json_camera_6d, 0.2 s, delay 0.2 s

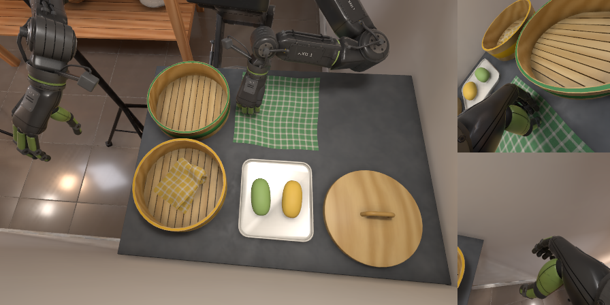R -380 -22 559, -9 52 85, -55 69 -48, 69, tips 15 4 125, 21 89 125, 4 89 125, -12 90 122, -27 91 108. L 62 -169 824, 14 11 98, 40 -91 4, 10, tips 15 -34 124, 21 -59 125, 4 -61 126, -13 -60 121, -28 -62 109. Base. Camera 742, -4 -33 -94
{"right": {"position": [-0.380, -0.022, 0.559], "rotation": [0.831, 0.508, -0.224, -0.549, 0.687, -0.476], "gripper": 0.069, "thumb": [0.015, 0.004, 0.125], "index": [0.021, 0.089, 0.125], "middle": [0.004, 0.089, 0.125], "ring": [-0.012, 0.090, 0.122], "little": [-0.027, 0.091, 0.108]}, "left": {"position": [0.062, -0.169, 0.824], "rotation": [-0.904, -0.390, 0.175, 0.403, -0.914, 0.041], "gripper": 0.010, "thumb": [0.015, -0.034, 0.124], "index": [0.021, -0.059, 0.125], "middle": [0.004, -0.061, 0.126], "ring": [-0.013, -0.060, 0.121], "little": [-0.028, -0.062, 0.109]}, "base": [0.000, 0.000, 0.000]}

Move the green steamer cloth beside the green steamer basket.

{"right": {"position": [-0.370, -0.025, 0.563], "rotation": [0.841, 0.496, -0.217, -0.535, 0.698, -0.476], "gripper": 0.069, "thumb": [0.015, 0.005, 0.124], "index": [0.021, 0.089, 0.125], "middle": [0.004, 0.089, 0.125], "ring": [-0.012, 0.089, 0.122], "little": [-0.027, 0.091, 0.108]}, "left": {"position": [0.063, -0.171, 0.824], "rotation": [-0.904, -0.390, 0.175, 0.401, -0.916, 0.029], "gripper": 0.019, "thumb": [0.015, -0.034, 0.124], "index": [0.023, -0.072, 0.128], "middle": [0.004, -0.064, 0.127], "ring": [-0.013, -0.060, 0.121], "little": [-0.028, -0.062, 0.109]}, "base": [0.000, 0.000, -0.001]}
